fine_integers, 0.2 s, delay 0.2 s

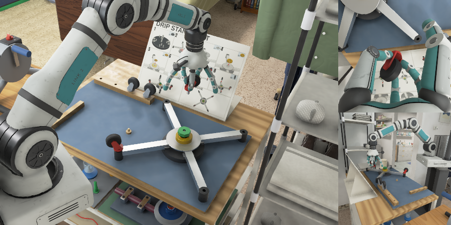R 697 172 165, 0 1 -100, 62 79 1, 24, tips 0 -20 144, 88 -29 145, 11 17 145, -10 17 145, -89 -29 145. Base. Camera -55 -645 908, 49 61 -62, 80 -60 5
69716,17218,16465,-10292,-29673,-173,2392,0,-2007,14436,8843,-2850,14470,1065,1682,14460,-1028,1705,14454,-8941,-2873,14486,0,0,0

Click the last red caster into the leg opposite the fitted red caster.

74418,5947,15830,-8083,-30315,-71,933,0,1237,11982,8856,-2844,14462,-235,-1118,12360,172,-1195,12354,-8953,-2865,14477,-6,2,-1
